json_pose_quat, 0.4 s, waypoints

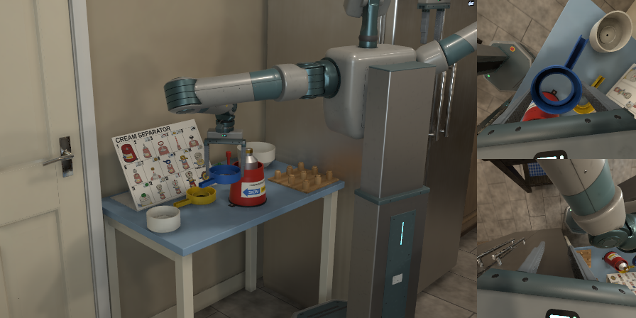R 131 -395 619, 0 0 -100, 0 100 0, 60. L 326 409 157, 1 1 -100, 56 83 1, 119. Base. Camera -1440 1388 883, 82 -48 -32, -51 -86 0
{"right": {"position": [0.131, -0.395, 0.619], "rotation": [0.002, 0.000, -1.000, 0.000], "gripper": 0.060}, "left": {"position": [0.326, 0.409, 0.157], "rotation": [0.004, 0.293, 0.956, 0.004], "gripper": 0.119}, "base": [0.000, 0.000, 0.000]}

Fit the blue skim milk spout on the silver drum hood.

{"right": {"rotation": [0.001, 0.000, -1.000, -0.001]}, "left": {"position": [0.386, 0.339, 0.256], "rotation": [0.001, 0.320, 0.948, 0.004], "gripper": 0.113}}
